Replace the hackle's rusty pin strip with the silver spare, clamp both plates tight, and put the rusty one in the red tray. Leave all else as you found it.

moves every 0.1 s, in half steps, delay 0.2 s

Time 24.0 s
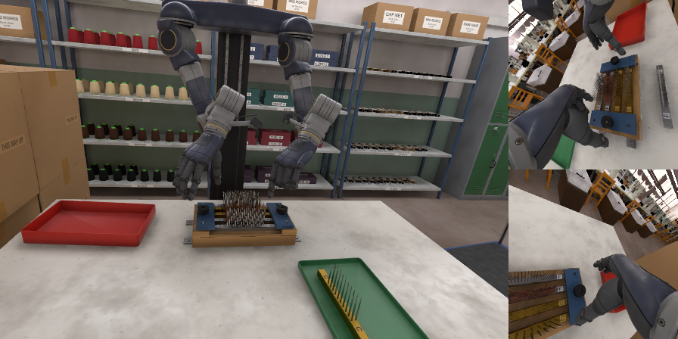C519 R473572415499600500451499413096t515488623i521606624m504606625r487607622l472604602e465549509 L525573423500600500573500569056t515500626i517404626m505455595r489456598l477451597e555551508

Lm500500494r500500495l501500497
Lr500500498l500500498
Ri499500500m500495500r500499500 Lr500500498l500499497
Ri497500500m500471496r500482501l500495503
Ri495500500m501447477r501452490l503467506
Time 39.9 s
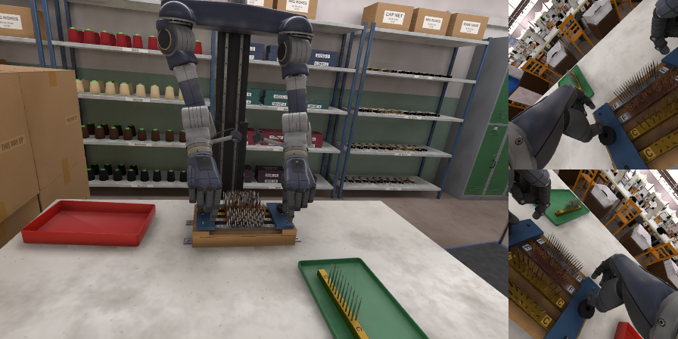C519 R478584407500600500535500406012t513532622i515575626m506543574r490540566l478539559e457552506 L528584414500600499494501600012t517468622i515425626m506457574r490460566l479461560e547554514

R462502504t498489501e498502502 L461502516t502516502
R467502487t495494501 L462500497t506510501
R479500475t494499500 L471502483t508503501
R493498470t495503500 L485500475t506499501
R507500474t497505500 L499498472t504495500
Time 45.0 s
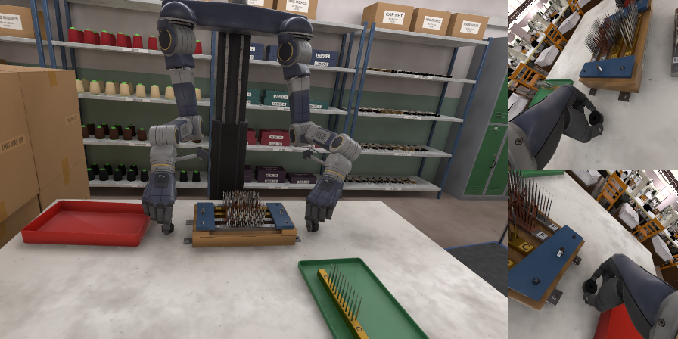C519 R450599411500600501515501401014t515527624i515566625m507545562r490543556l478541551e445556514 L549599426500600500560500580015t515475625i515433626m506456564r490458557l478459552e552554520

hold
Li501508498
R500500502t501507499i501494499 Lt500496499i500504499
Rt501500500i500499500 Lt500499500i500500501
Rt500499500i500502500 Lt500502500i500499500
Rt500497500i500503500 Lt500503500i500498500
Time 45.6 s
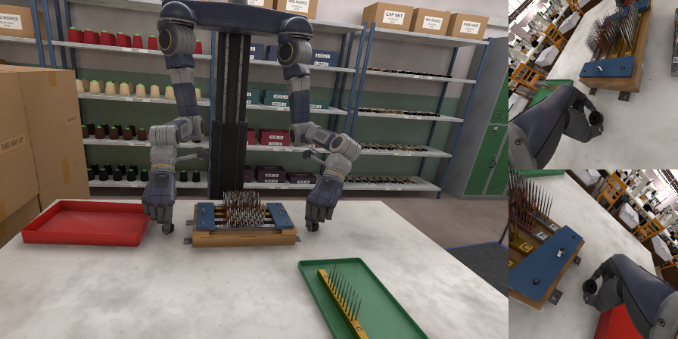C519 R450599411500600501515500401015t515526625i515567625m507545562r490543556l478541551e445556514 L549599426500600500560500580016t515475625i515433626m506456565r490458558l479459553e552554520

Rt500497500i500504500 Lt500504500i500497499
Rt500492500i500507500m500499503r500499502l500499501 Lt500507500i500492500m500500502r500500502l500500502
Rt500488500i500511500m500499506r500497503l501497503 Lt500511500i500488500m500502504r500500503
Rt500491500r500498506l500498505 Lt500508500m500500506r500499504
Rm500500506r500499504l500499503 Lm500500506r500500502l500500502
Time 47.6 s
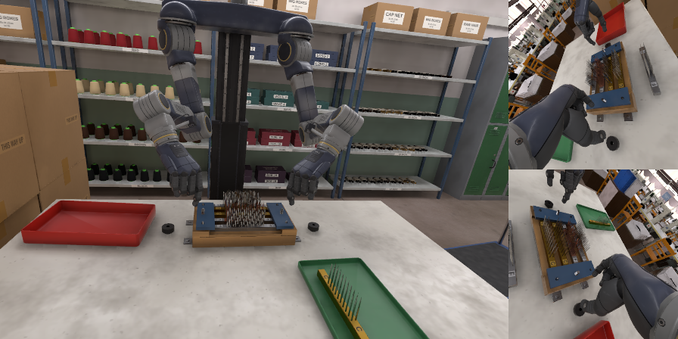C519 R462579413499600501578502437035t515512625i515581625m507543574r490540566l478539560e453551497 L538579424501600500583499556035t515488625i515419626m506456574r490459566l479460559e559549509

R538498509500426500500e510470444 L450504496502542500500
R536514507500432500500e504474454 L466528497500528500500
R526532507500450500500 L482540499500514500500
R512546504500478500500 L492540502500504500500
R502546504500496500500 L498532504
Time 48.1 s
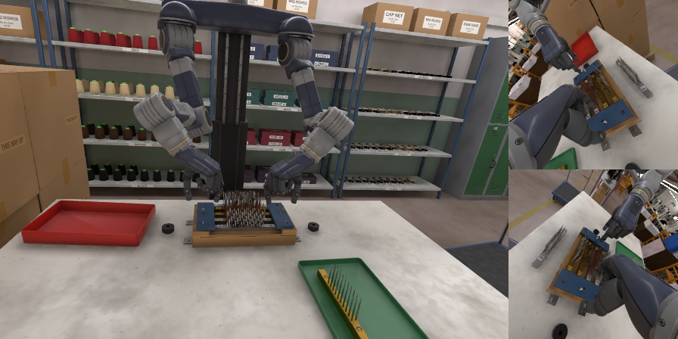C519 R473579415498600500600502509035t515512625i515581625m507543574r490540566l478539560e455544483 L523581422502600501599498515035t515488625i515419626m506456574r490459566l479460559e560543497

R498532504 L500524504
R498520502 L500518502
R500516502 L500516502
R500512500 L500512502
hold
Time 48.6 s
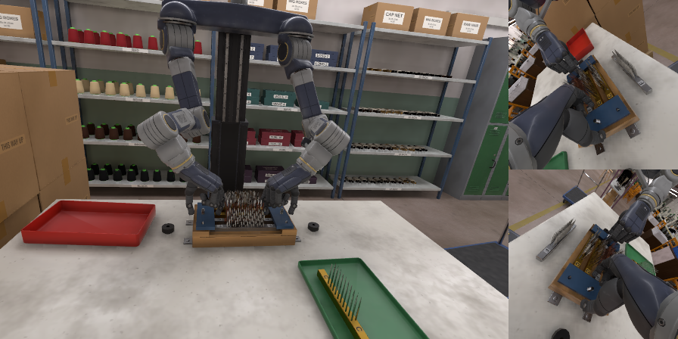C519 R474589415498600500599502514035t515512625i515581625m507543574r490540566l478539560e454544482 L523589422502600501599498515035t515488625i515419626m506456574r490459566l479460559e558544497

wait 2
Lt500500499
Rt500504500i500496500 Lt500496499i500504499
Rt500505500i500495500 Lt500495500i500505500
Ri500495500 Lt500495500i500505499
Rt500504500i500495500 Lt500496500i500505500
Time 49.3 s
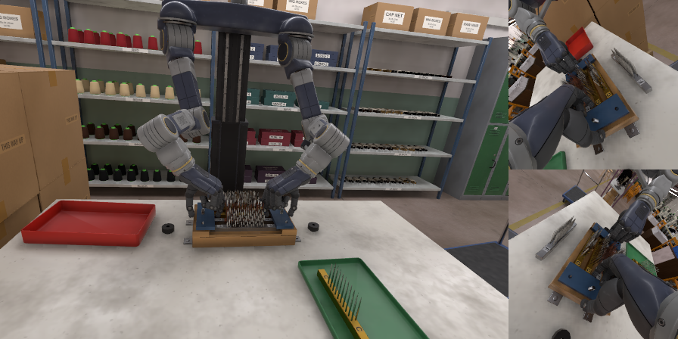C519 R474590415498600500599502514032t516514625i515579625m507543574r490540566l478539560e453544482 L523590422502600500599498515032t515486624i515421625m506456574r490459566l479460559e558545498

Rt500504500i500495500 Lt500501500i500505500
Rt500505500i500500499 Li500504500
Rt500505500i500501500 Lt501496500i501504500
Rt500505499i501494499 Lt501487498i502511498m500500498r500500498l500500498
Rt500512498i501485498m500500497r500500498l501501498 Lt501479497i502517496m500500497r500500497
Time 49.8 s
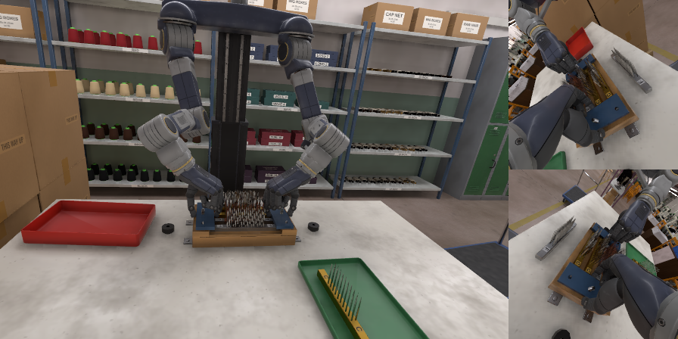C519 R474590415498600500599502514027t516518625i515576625m507543574r490540566l478539560e453544482 L523590422502600500599498515029t515485624i515426625m506456574r490459566l479460559e558545498

Rt501519495i502478495r500500497 Lt501479496i502518495m500500497l501500497
R500498502t501520495i502478495m500500497l501501497 L498496502t501478496i502520495m500500497r500500497
R498488502t502521495m500500497r500500497 L498486502m500500497r500500497l501499498
R498474502i503479495m500500497r500500497l500500498 L498474502m500500497l500500498
R498460502m500500497r500500497l500500498 L500462502m500500497r500500497l500500498
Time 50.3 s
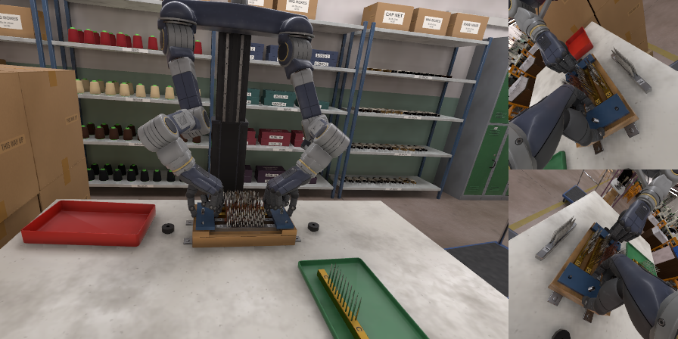C519 R474590415498600500599502514024t515519624i514574625m507543571r490540563l479540557e453544482 L523590422502600501599498515025t515482624i515428625m507456570r490459562l479460556e558545498

R498454504m500500497r500500497l500500498 L500454502
R489454514500512500500 L502454506500498500500t502479495m500500497r500499497l500499498e512492494
R481458525500528500500m500500497r500501497l500501498 L507460516500492500500e512500508
R468476541500548500500 L523478537500476500500
R460494554500566500500 L536494557500460500500m500499498r499499498l500499498
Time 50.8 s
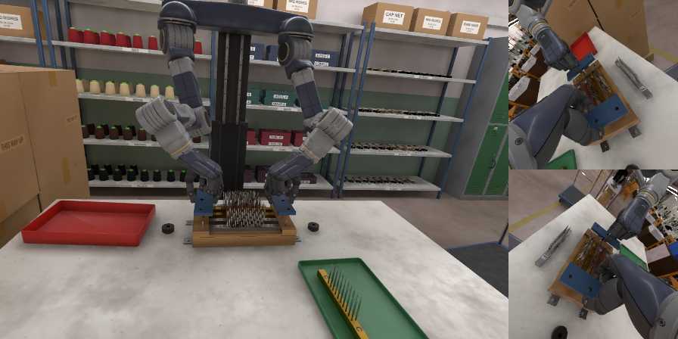C519 R473580416498600500599502511024t516520624i515574625m507544567r491540559l479540554e454544483 L523580423502600500599498516025t515482624i515428625m507456566r490459559l479460553e560544497

R454502560500574498500t501520496m500501498r499501499l500501498 L541500568498454502500
R454502560500576498500 L543502570498452502500
R454504556500576500500 L545504568500450500500
R454504552500576500500t501521495r500501499 L543508566502450500500
R454504552500576500500 L542520564500454500500
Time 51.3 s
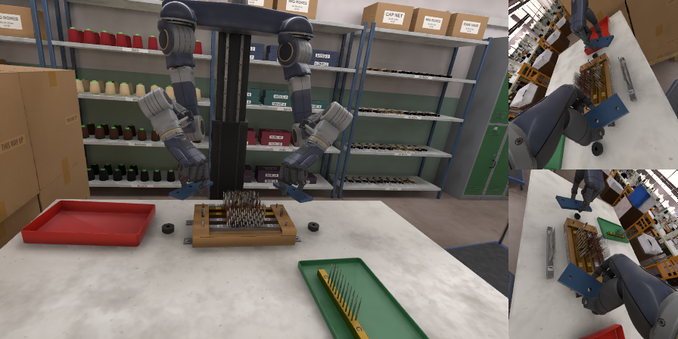C519 R461578431499600501584502446025t516519624i515573625m507545563r490542557l478542551e446555508 L534578439500600500585500553025t515482624i515428625m507455563r490458556l478458551e554553518

R456506554498576498500 L536534557500460500500
R456522556498574498500 L524548541502474500500
R458542554500568498500 L513558521500486500500
R473562537500544498500e444466548 L508558508
R489574518500520498500e471482523 L502550502
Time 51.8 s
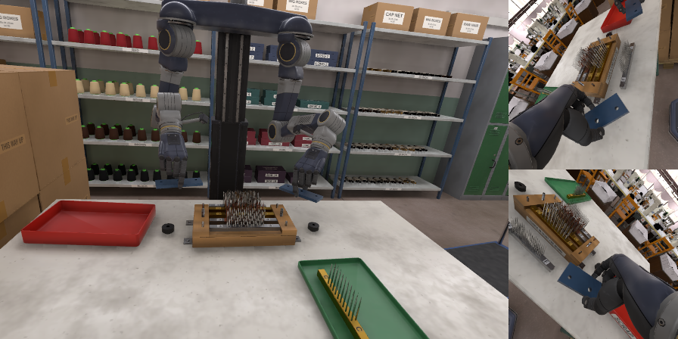C519 R449582446499600500529500404025t515519624i515573625m507545563r490542556l478542551e413552537 L543587453499600500561500580025t515482624i515428625m507455563r490458556l478458551e533557537

R498568506e490494508 L500538500
R500550502 L500530502
R500532502 L500522502
R500518502 L500516504
R500508502 L500508502500500498500
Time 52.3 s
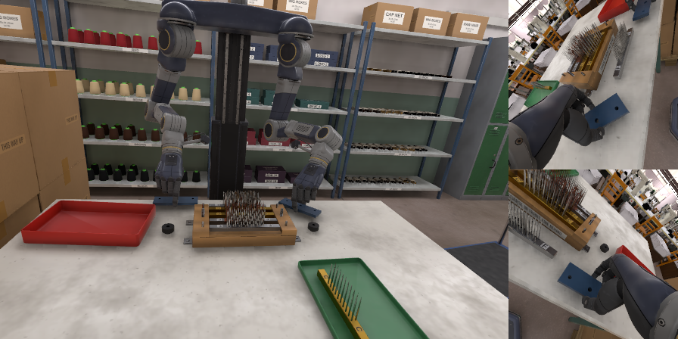C519 R447598449500600500515500401025t515519624i515573625m507545563r490542556l478542551e405548544 L544598453500600500560500580025t515482624i515428625m507455563r490458556l478458551e529557540

hold
R500498502
hold
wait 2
R500500502t500511498i501489498 L500500502t500489498i501510498
Rt500499500i500499500 Lt500501500i500501500
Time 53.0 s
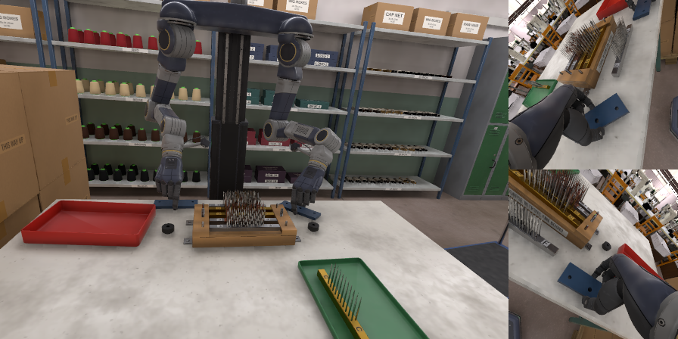C519 R447601449500600500515500401025t515519624i515573625m507545563r490542556l478542551e405548544 L544601453500600500560500580025t515482624i515428625m507455563r490458556l478458551e529557540

Rt500499500i500502500 Lt500501500i500498500
Rt500498500i500503500 Lt500502500i500497500
Rt500498500i500504500 Lt500502500i500496500
Rt500493500i500508500m500499503r500499502l500499501 Lt500506500i500491500m500501503r500501502l500501501
Rt500495500i500508500m500500506r500497503l501497503 Lt500505500i500490500m500500506r500501506l501503503
Ri500507500m500499507r500498506l501498505 Lt500502500i500491500m500500506r500501505l501502505
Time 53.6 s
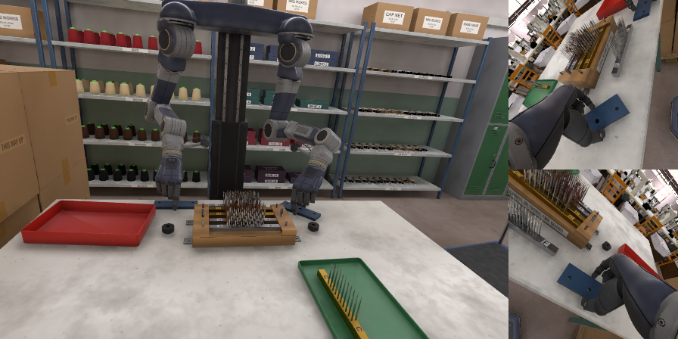C519 R447601449500600500515500401030t515515625i515577625m507545563r490542556l478542551e405548544 L544601453500600500560500580031t515486624i515424625m507455563r490458556l478458551e529557540

Ri500504500m500500506r500499504 Lm500500506
Rm499500505r500500503l500500502 Lm500501505r500500502l500500502
R500488502r500500502l500500502 L500490502i501500500m500501504r500500502l500500502
R500472502m500500502r500500502 L500474502i501501500r500500502
R500446502i500498500r500500502l500500502 L500452502i500503500r500500502l500500502
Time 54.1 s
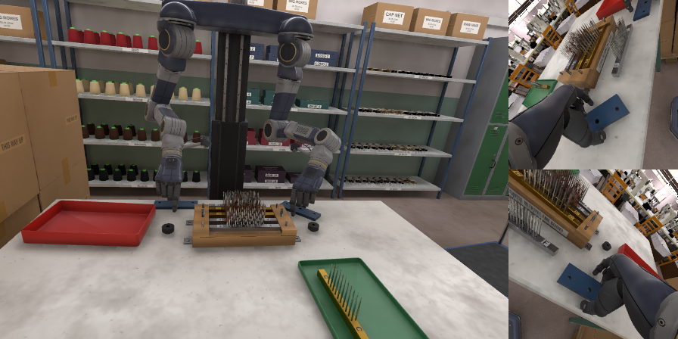C519 R447601449500600500515500401039t515511625i515585625m506544573r490540562l479539556e405548544 L544601453500600500560500580039t515489624i515414625m507456572r490459562l479461556e529557540

R502420500i500497500r500500502l500500502 L500428502r500500502
R515414483500500498500r500500502 L490418488502492504500r500500502l500500502
R538428457502498492500r500500502l501500502 L475424465504480510500i500501500l501500502
R557450436502496488500 L462444442504468512500
R567474423503494484500 L453470424503456516500
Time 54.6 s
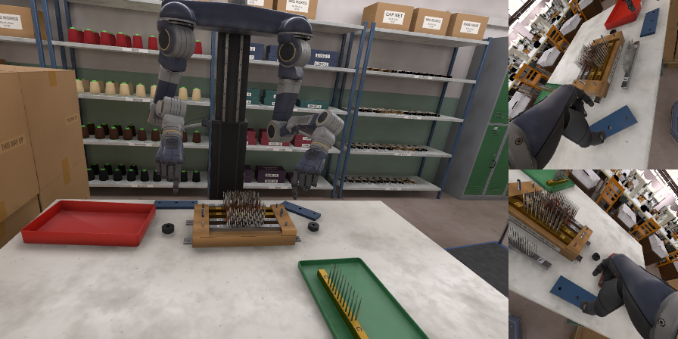C519 R448585447501600500515500401037t515511625i515583625m506544574r490540565l478539559e409550541 L543586452500600500558500582037t515489624i515417625m507457574r490459565l478461558e532557538

R569488417503494484500 L445486416505452518500
R569492417503494484500 L443490416505450518500
R567492421503494484500 L445492420503452518500
R565492427503496484500 L447496426503456516500e532488443
R556502440501496486500 L452506442501464514500e522488453
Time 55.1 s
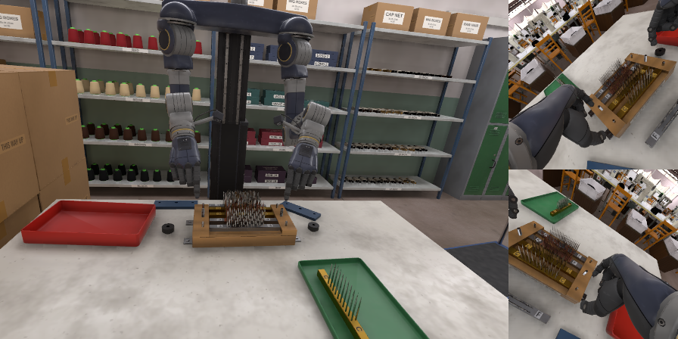C519 R468577424517599504521501402037t515511625i515583625m506544574r490540566l479539560e435557519 L528577429483598502517501598037t515489624i515417625m507457574r490459566l479461560e545556527

R546520460500498490500 L463522463500476508500
R531530481 L475530483500488504500
R518528497498500498500 L484528495
R510520504 L490518502
L496508502
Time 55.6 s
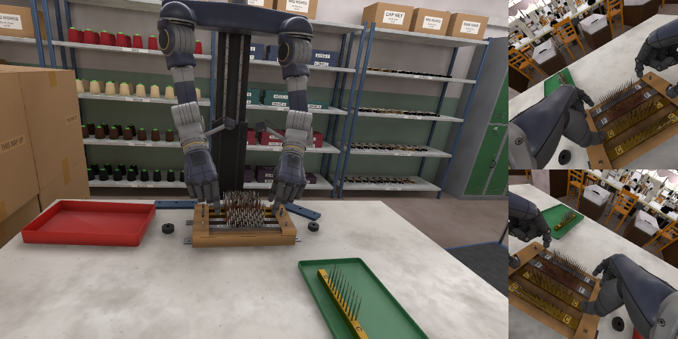C519 R481582412525597507523501403037t515511625i515583625m506544574r490540566l479539560e448554507 L517582417474597499494500600037t515489624i515417625m507457574r490459566l479461560e549554517

hold
hold
hold
hold
R498500502t500503500i500496500 L500500504t500497500i500504500
R498504502t500511500i500488500e508498500 L500502504t500489500i500512500
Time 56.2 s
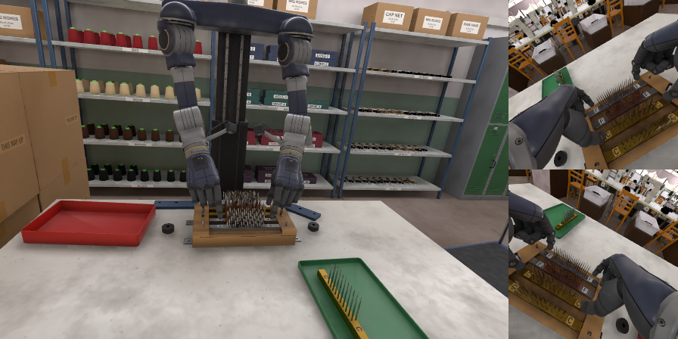C519 R482584412525596506523500403037t515511625i515583625m506544574r490540566l479539560e447555507 L517584417474597499494500600037t515489624i515417625m507457574r490459566l479461560e549554517

R498506502t500511500i500488500 L500506502t500489500i500512500
R500508500t500510500i500488500 L500508502t500489500i500512500
R498510500t500510500i500492500 L500508502t500490500
R498508502t500509500 L502510502t500492500i500505500
R498508502t500504500i500495500 L502508502t500496500i500505500
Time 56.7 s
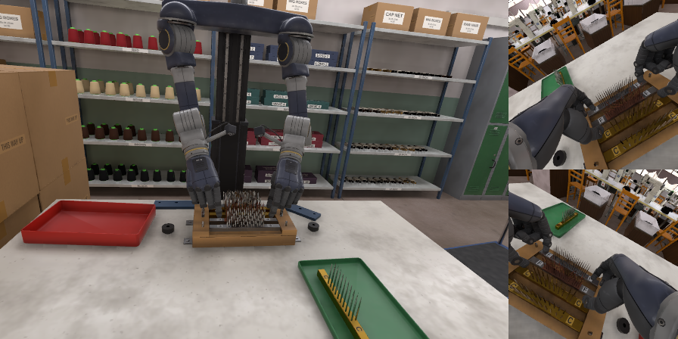C519 R482585412526596506523500403022t515521625i515571625m507544574r490540566l479539560e448555508 L517585417474597499494500600021t515479624i515429625m507457574r490459566l479461560e548555518

R500508502t500501499i500497499 L500506502i500502499
R500506502t500507498i501491498m500500499r500500498l500500499 L500506502t501493498i501509498m500500499r500500499l500500499
R500504502t500503499i501496499m499500500r500500499 L500506502t500497499i500504499m499500500r500501500
R498504502t500510498i501491498m500500498r500501498l500500498 Lt501491497i502509498m500500498r500500498l500500498
R498504502t501514496i502487496m500500497r500500497l500500497 L500502502t499503501i499496501m500500501r500500501l500500501
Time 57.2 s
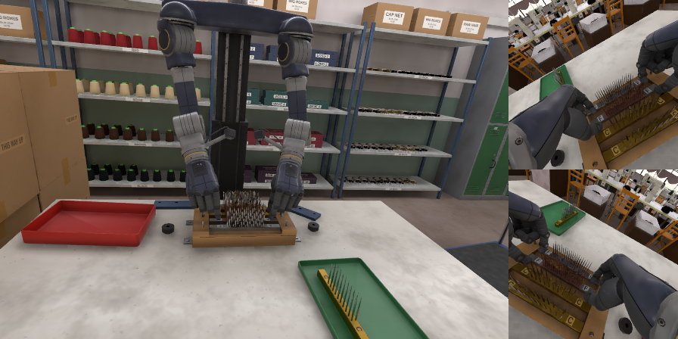C519 R482588412525596506523500403007t515530624i515561625m507544574r490540566l479539560e447555508 L517587417474597499494500600007t515469624i515438625m507457574r490459565l479461560e548555519

R498506502t500497501i499505501m500500501r500500501l500500501 L500506502t500497499i500502499m500499500r500499500l501500500
R500508502i498510503 L500510502t500505502i499494502m500500502r500500502l500500501
R500510502l500500502 L500512502t500503501r500500501
R500510502 L498512502
R500512502 L498510502
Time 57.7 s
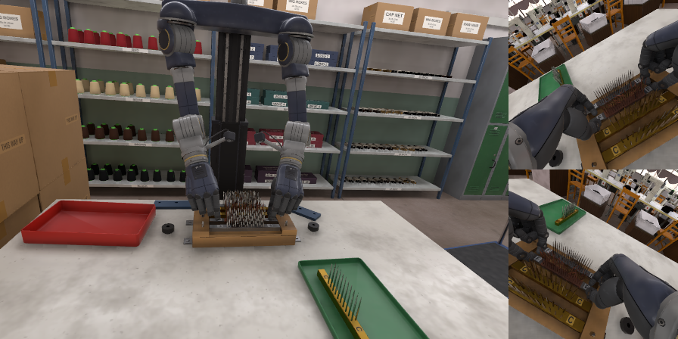C519 R482589412525596506523500403002t515535623i516559624m506544573r490540565l479539559e447555509 L517589417474597499494500600002t515466623i516441624m506456573r490459565l479461559e548555519

R498510502i500501500 L500510504
R498506502
L500502502
hold
Rt499499500 Lt499501500
